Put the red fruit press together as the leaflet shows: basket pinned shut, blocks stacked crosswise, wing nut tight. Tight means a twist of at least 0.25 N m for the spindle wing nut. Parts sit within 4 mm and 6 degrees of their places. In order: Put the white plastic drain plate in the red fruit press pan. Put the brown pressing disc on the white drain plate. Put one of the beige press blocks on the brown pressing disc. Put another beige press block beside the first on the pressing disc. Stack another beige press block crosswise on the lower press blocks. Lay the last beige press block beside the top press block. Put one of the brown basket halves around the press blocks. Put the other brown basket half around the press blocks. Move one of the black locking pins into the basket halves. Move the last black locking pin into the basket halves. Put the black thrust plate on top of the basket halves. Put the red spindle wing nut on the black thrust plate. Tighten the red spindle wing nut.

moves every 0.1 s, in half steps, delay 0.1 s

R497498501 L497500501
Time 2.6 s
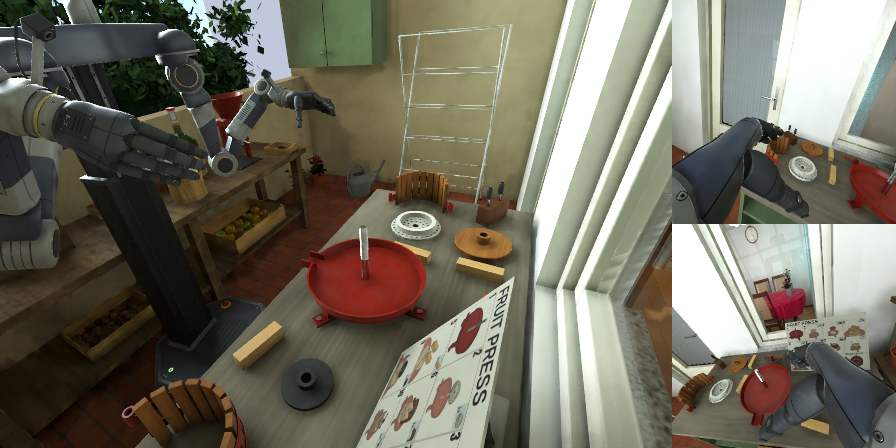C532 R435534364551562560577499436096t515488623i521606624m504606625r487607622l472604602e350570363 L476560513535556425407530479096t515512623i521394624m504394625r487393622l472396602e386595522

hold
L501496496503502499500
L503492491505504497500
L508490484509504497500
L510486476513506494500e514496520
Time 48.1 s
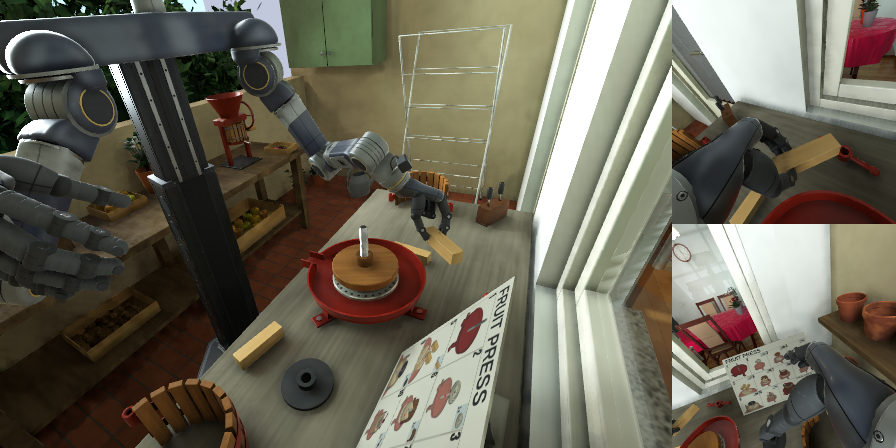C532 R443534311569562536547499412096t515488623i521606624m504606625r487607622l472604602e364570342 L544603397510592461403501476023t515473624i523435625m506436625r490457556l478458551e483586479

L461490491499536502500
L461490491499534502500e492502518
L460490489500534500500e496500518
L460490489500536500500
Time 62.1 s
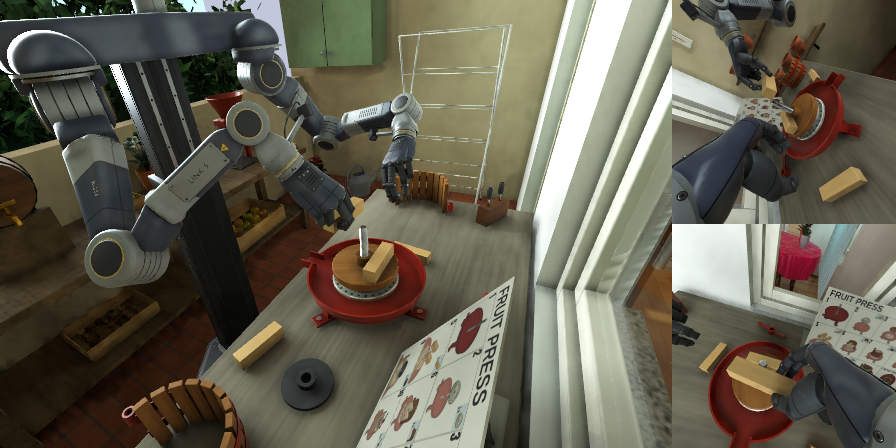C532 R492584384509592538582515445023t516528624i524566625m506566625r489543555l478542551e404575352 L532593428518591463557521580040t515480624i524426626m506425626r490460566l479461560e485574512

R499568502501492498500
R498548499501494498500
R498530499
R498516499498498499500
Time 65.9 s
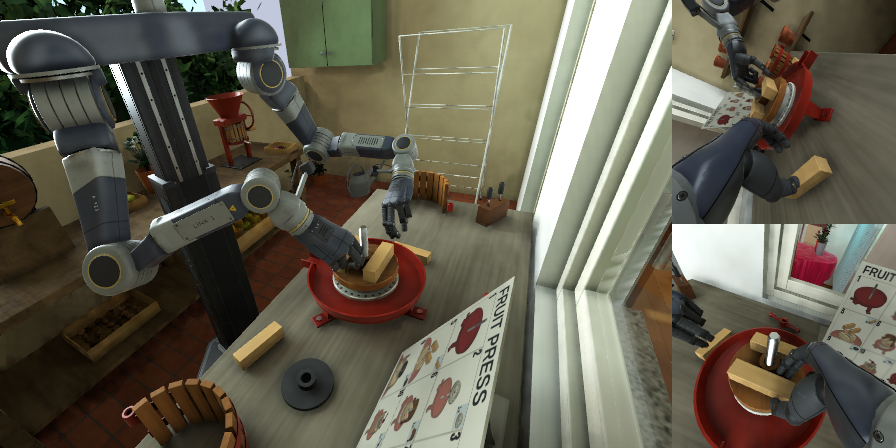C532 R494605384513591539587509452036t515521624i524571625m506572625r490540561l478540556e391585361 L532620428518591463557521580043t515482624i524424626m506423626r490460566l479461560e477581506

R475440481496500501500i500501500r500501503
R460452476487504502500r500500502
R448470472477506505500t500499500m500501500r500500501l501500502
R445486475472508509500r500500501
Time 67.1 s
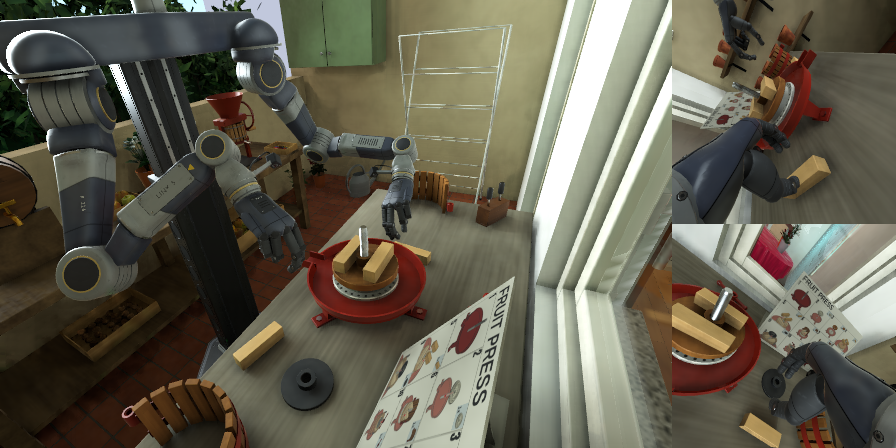C532 R464593366500599485578490438038t515520624i524573625m506574625r490540566l478539560e385583355 L532621428518591463557521580043t515482624i524424626m506423626r490460566l479461560e477582506

R451500477470510509500m500501500e490492486
R458500480472508508500e491490484
R468500483479508506500e494492487
R478500490488504504500
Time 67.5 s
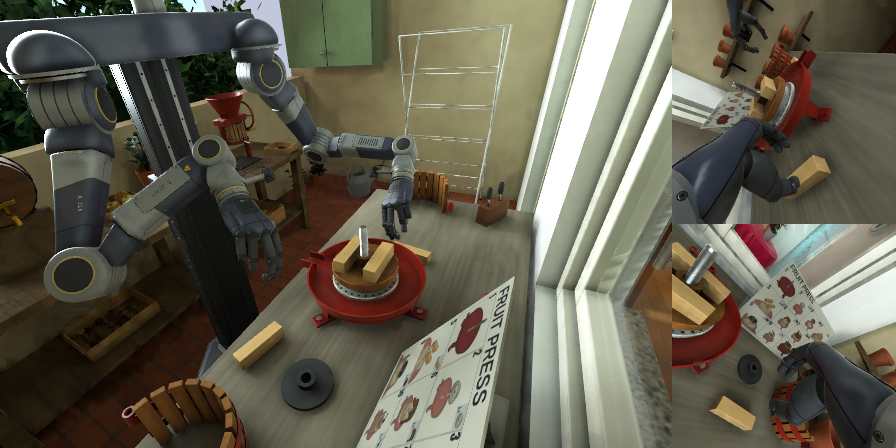C532 R455592361493593465574481435040t515520624i524574625m506574625r490540566l478539560e382582353 L532621428518591463557521580043t515482624i524424626m506423626r490460566l479461560e477582506

R485500495492502504500
hold
hold
hold
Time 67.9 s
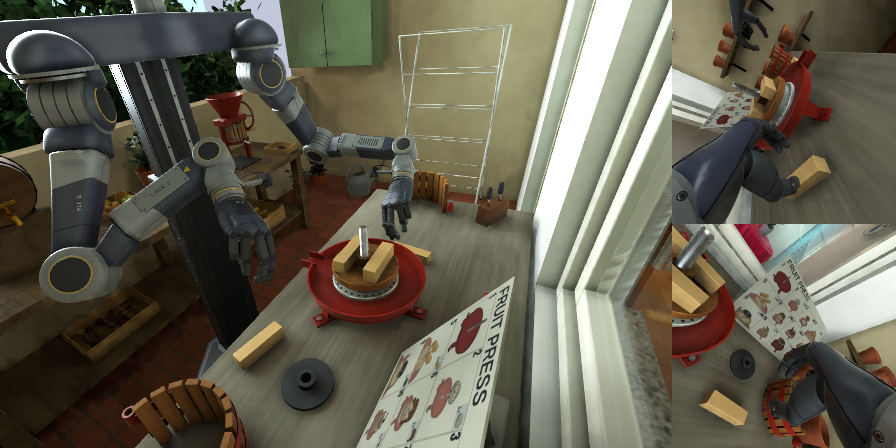C532 R452592360491591460573479435040t515520624i524574625m506574625r490540566l478539560e382581352 L532621428518591463557521580043t515482624i524424626m506423626r490460566l479461560e477582506

L498514499501502498500
L498530499
L498540499
L500544500e504500495
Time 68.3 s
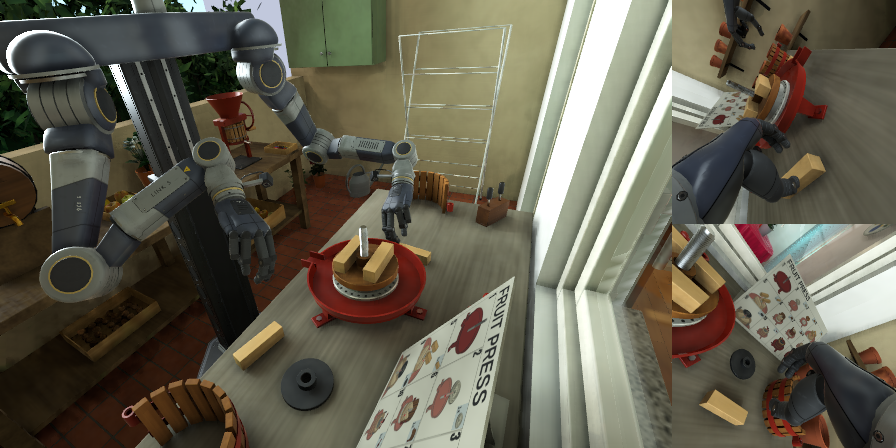C532 R453592360491591460573479435040t515520624i524574625m506574625r490540566l478539560e382581352 L532627427518591464557520579043t515482624i524424626m506423626r490460566l479461560e477583505

L500540500e506500496
L497530501
L497518501
L497510501
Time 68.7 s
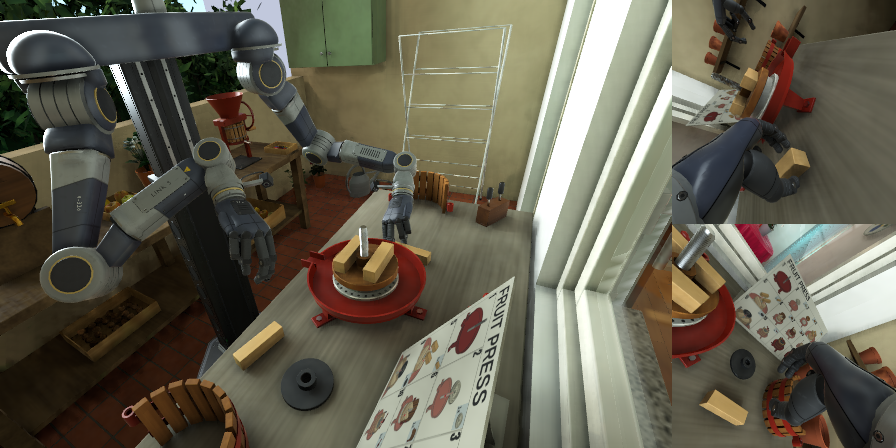C532 R453592360490591460573480435040t515520624i524574625m506574625r490540566l478539560e382581352 L532634428518591464557520579044t515482624i524424626m506423626r490460566l479461560e477583504

L498504499500502500500
hold
L497498501500500500500
Lt500495500i500505500m500505500
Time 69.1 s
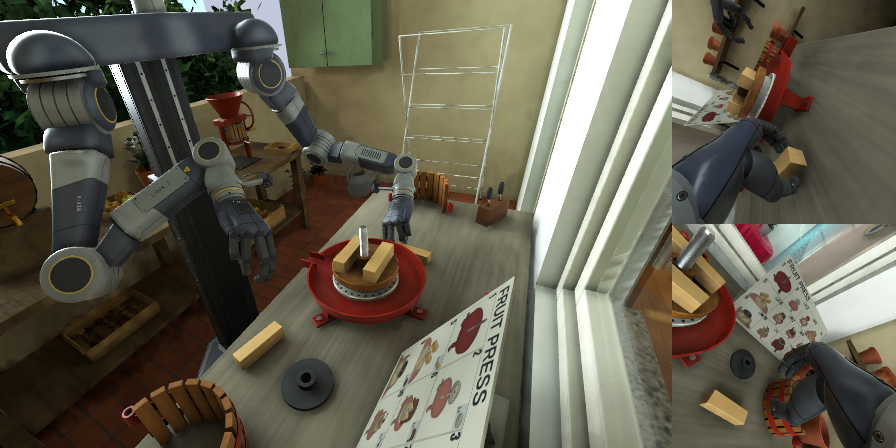C532 R453592360491591460573479435040t515520624i524574625m506574625r490540566l478539560e382581352 L532634427518591463558520579044t515482624i524424626m506423626r490460566l479461560e477583504

Li500506500m500506500
Lt500495500i500506500m500506500
Lt500496500i500506500m500506500
Lt500496500i500506500m500506500
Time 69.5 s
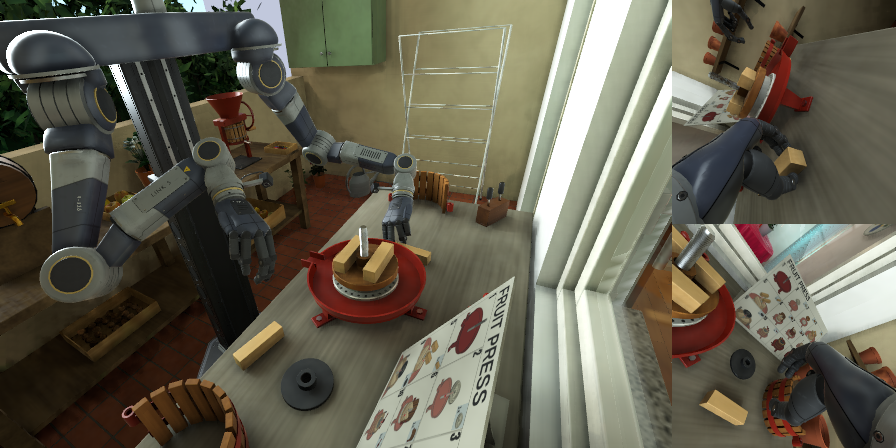C532 R453592360491591460573479435040t515520624i524574625m506574625r490540566l478539560e382581352 L532634428518591463558521579032t515477624i524430626m506430626r490460566l479461560e477583504

Lt500496500i500507500m500506500
Lt500499500i500507500m500503500
Lt500496499i500503499m500503499
Lt501488497i499505498m500505497r500500498l500499498
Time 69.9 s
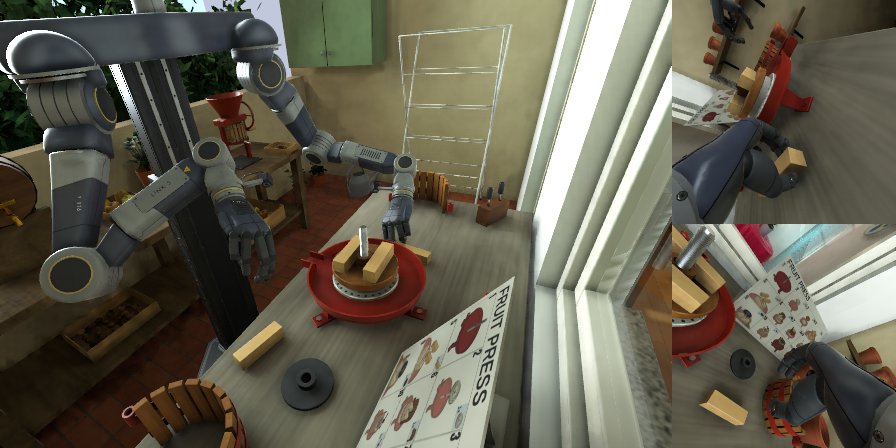C532 R452592360491591460573479435040t515520624i524574625m506574625r490540566l478539560e382581352 L532634428518591463558521579026t515476625i524437626m506435626r490460566l479461560e477583504

Lt502481495i499507497m500508496r500500497l501500497
L498500499t502480494i498508497r500500497l501499497
Li499509497m499509497r500500497l501499497
Lt502481495r500500497
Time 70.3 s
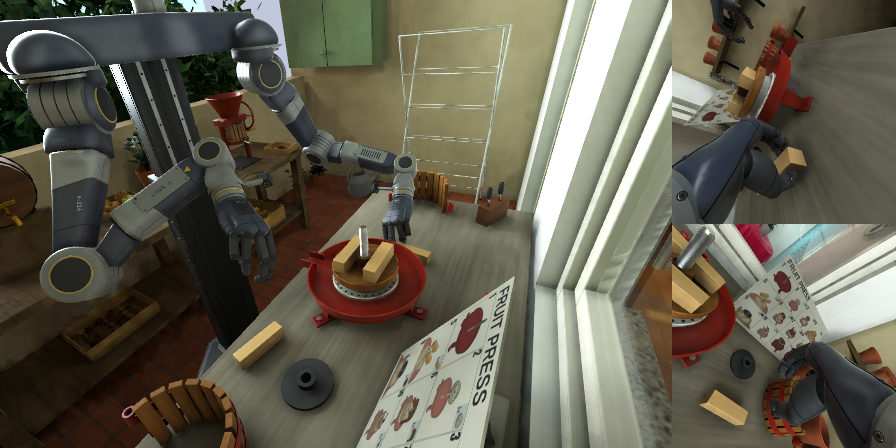C532 R453592360490591460573479435040t515520624i524574625m506574625r490540566l478539560e382581352 L532634428518591463558520579023t515474624i524436625m507435625r490460563l479460557e477583504

Li499510497r500500497l500500498
Lm500509497r500500497l500500498
L498496499
L498482499r500499498l500499498
L496466499
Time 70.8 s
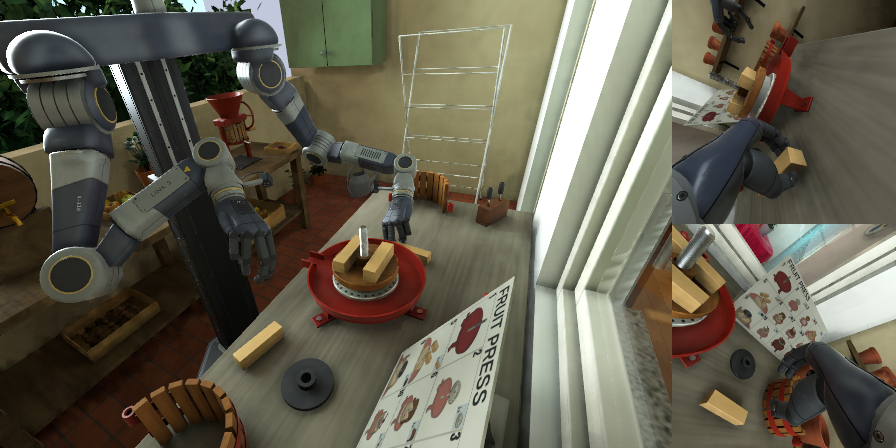C532 R453592360490591460573480435040t515520624i524574625m506574625r490540566l478539560e382581352 L532633427518591463558520579023t515474624i524436625m506435625r490459558l479460553e477583504

L493444496
L486426491500498500500r499499498l500499499
L482414485e503490516
L477408480501498498500e509486516
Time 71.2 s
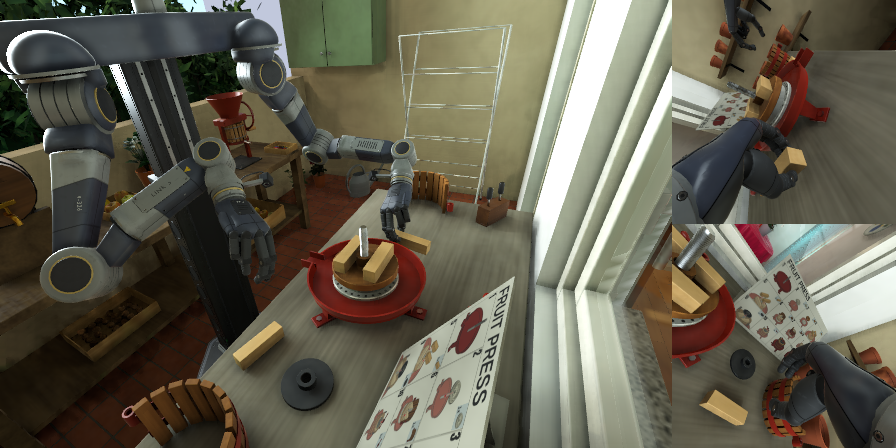C532 R453592360490591460573479435040t515520624i524574625m506574625r490540566l478539560e382581352 L530618425518591464557520580023t515474624i524436625m506435625r490458556l478458551e477582506

L472406476501498498500e513486511
L469408473500496500500e516488508
L460416463500494500500
L450428454502494501500
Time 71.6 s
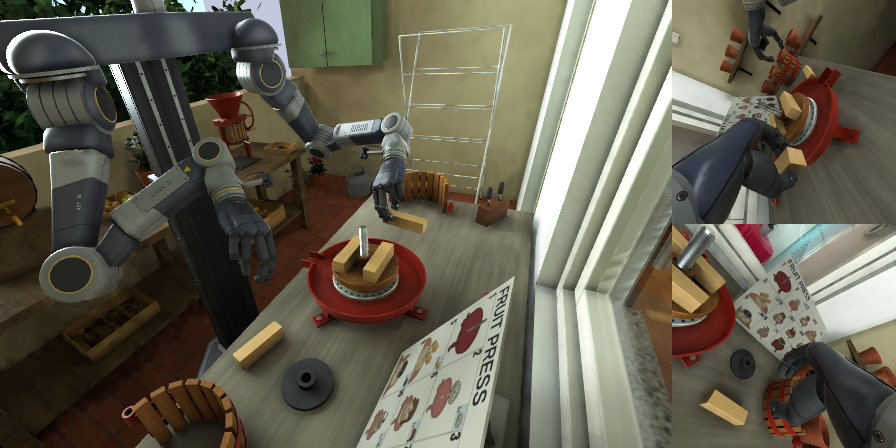C532 R453593360490591460573480435040t515520624i524574625m506574625r490540566l478539560e382581352 L523599419520592465555519582023t515474624i524436625m506435625r490458556l478458551e480579508

L440444446503494499500
L434460440501492498500
L436476440501492498500e507506479
L443488449500494500500e509504480
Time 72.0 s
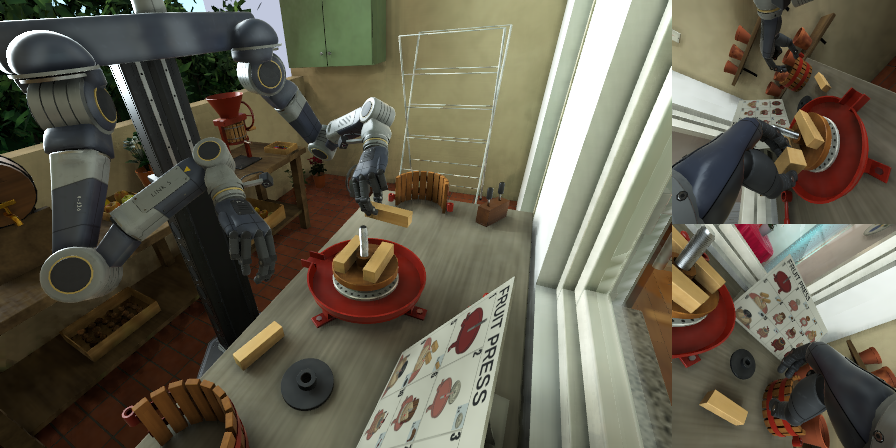C532 R453592360490591460573479435040t515520624i524574625m506574625r490540566l478539560e382581352 L512591408522592468551517584023t515474624i524436625m506435625r490458556l478458551e482579505

L458496463500496500500
L468498475
R497498501 L480498485501498498500
L488498492
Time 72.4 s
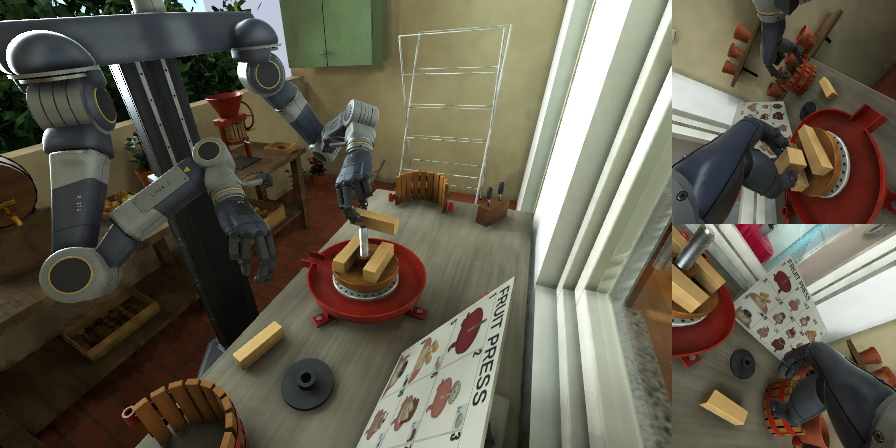C532 R452592360490591460573480435040t515520624i524574625m506574625r490540566l478539560e382581352 L504590401523592469549517586023t515474624i524436625m506435625r490458556l478458551e483580502

L493498496
L496498499498500499500
hold
hold
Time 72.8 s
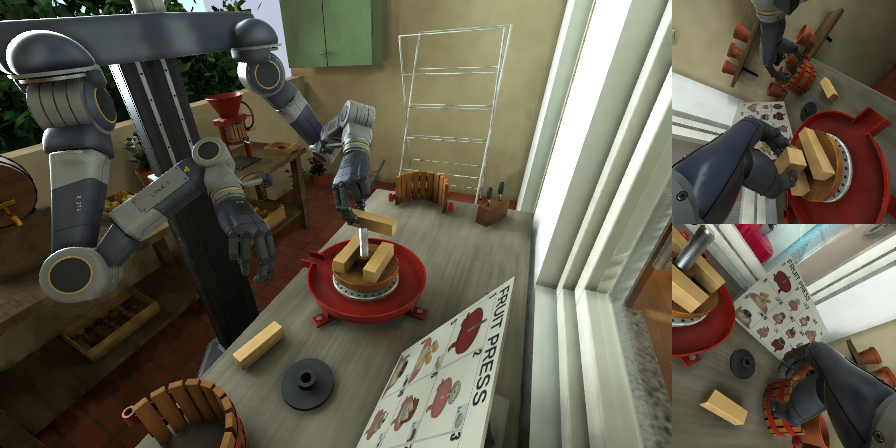C532 R452592360491591460573479435040t515520624i524574625m506574625r490540566l478539560e382581352 L503590400524592469548517586023t515474624i524436625m506435625r490458556l478458551e483581501

hold
hold
hold
L499500502
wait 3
L496512499499498497500
L494524498498498493500
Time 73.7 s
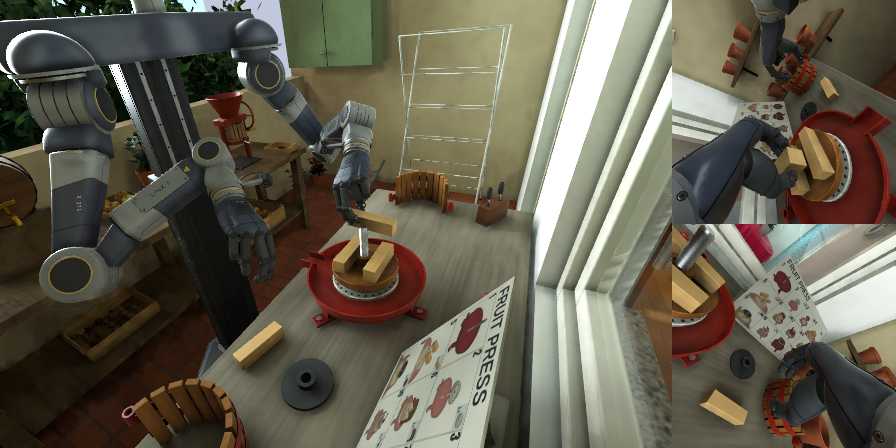C532 R452592360491591460573479435040t515520624i524574625m506574625r490540566l478539560e382581352 L503590400524592469548517586023t515474624i524436625m506435625r490458556l478458551e483581501

L493532496498500493500
L493532496498500493500
L496528499
L497520501
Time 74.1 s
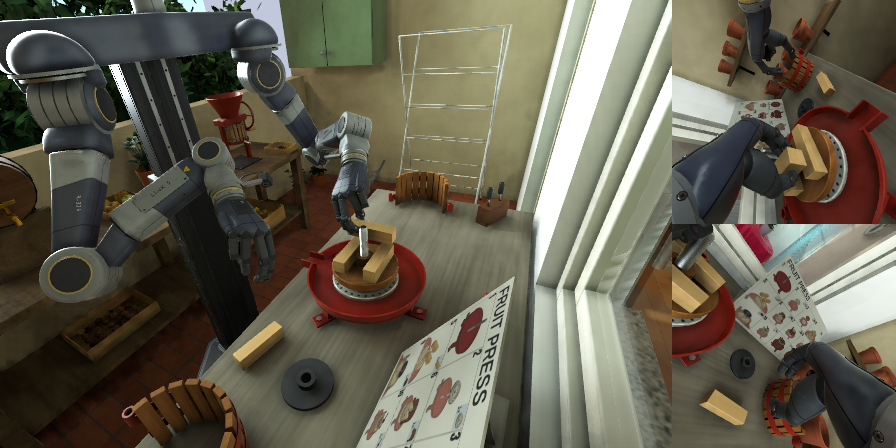C532 R452592360491591460573479435040t515520624i524574625m506574625r490540566l478539560e382581352 L502596399528591468548516586023t515474624i524436625m506435625r490458556l478458551e476584501

L497514501
L497510501
hold
hold
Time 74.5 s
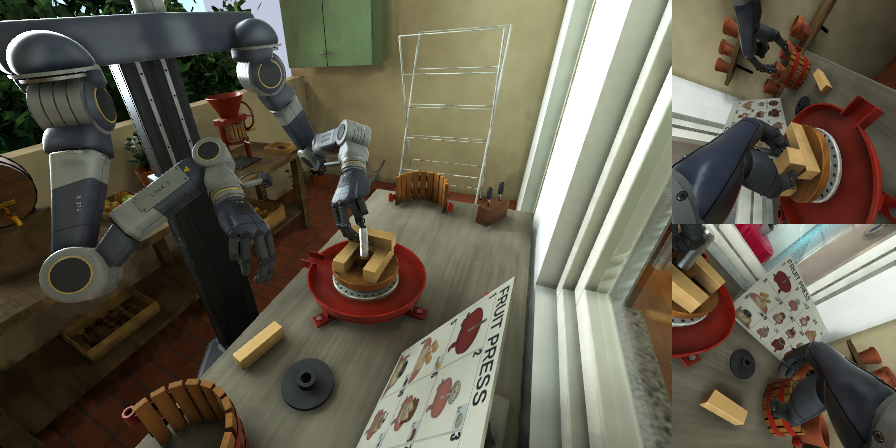C532 R452592360491591460573479435040t515520624i524574625m506574625r490540566l478539560e382581352 L502600399529590468548516586023t515474624i524437625m506435625r490458556l478458551e473586501

R500516500t500498500i500501500m500501500 Lt501485496i499507498m500506498r500499500
R500538500i500502500m500502500 Lt500495499i500502499m500502499
R498560499 Lt500501500i500499500m500499500r500501500
R497576501 L497498501t500502500i500498500m500498500r500501500
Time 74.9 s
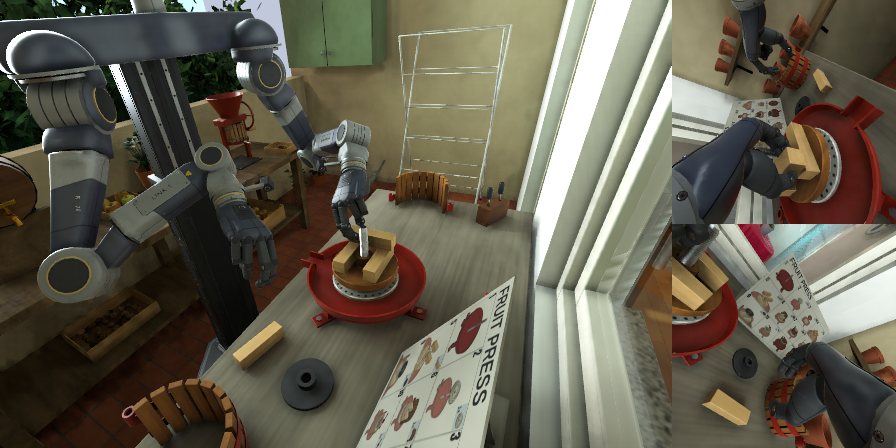C532 R453596360490591460573480435042t515518624i524575625m506575625r490540566l478539560e379581352 L502600399528590468548516586024t515475624i524436625m507435625r490457556l478458551e473586501

R499584502e475498500 Lt500503500i500497500m500497500
R499580502 Lt500504500i500496500m500496500
R498562499 L500496500i500494500m500495500r500501504l501502502
R497544501 L500494500t500501500l500501502
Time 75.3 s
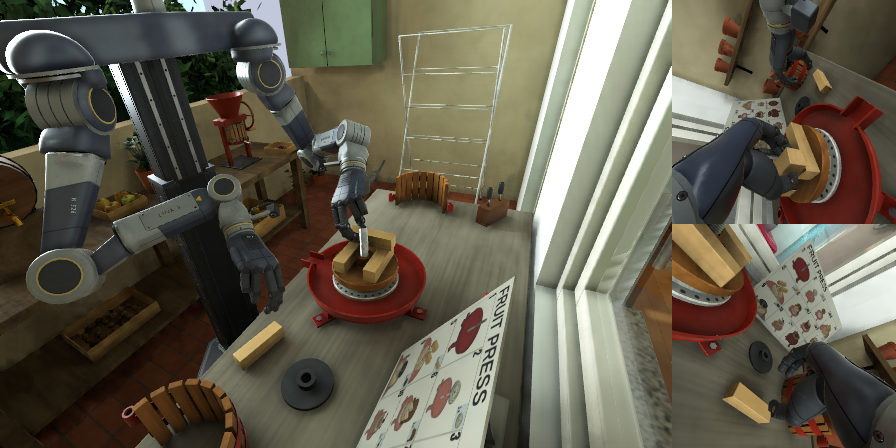C532 R453615360490591460573479435043t515518624i524576625m506576625r490540566l478539560e373581353 L502600399528590468548515586032t515479624i524432625m507431625r490459556l478458551e474586501

R497526501 L497480501t500499500r500501507l500502505
R497514501 L497462503l500501504
L492444516500498500500r500500504l500500502
L488438530500496500500i499500500r500500502l501500502
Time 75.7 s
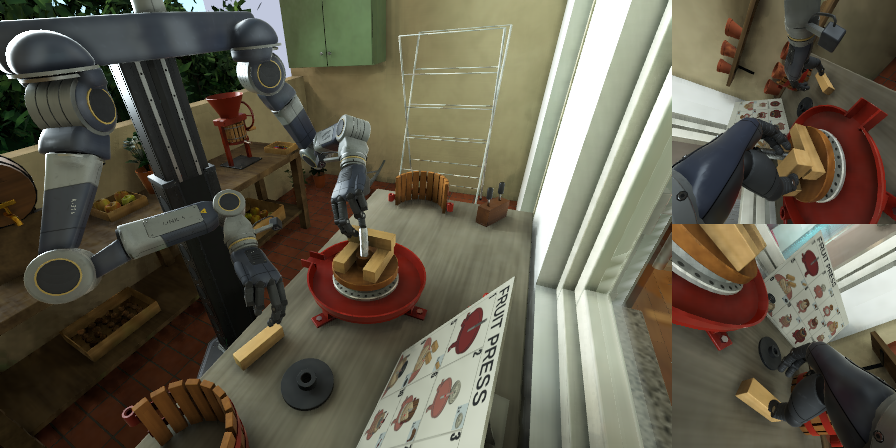C532 R453621360491591460573479435043t515518624i524576625m506576625r490540566l478539560e372581353 L502596399529590468548515586036t515479624i524428625m507428625r490460563l478461556e476584501

L497454539501484503500r500500502e502492520
L513474544503472505500
L521488543504466508500l500500502
R500500500 L525496540504464508500
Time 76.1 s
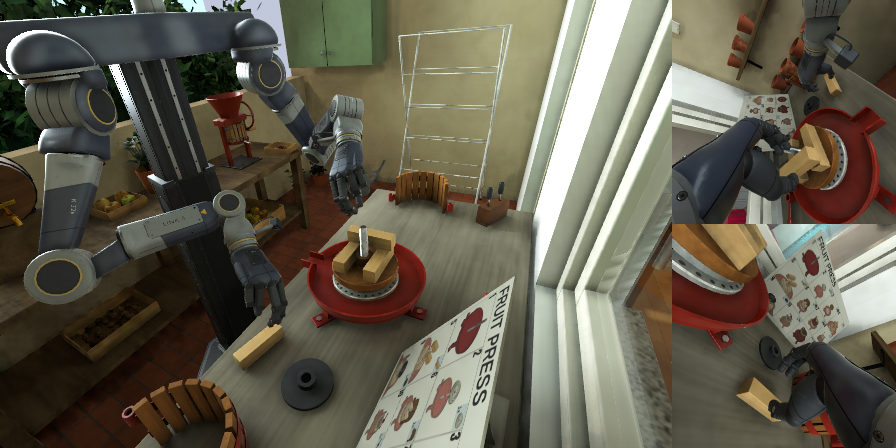C532 R452621360491591460573479435043t515518624i524576625m506576625r490540566l478539560e372582353 L503586407530591472537515591035t515478624i523428625m507428625r490460566l479461558e476583504

L523498537504466506500
L521498537504468506500
L521496532504470506500
L518498529503474505500
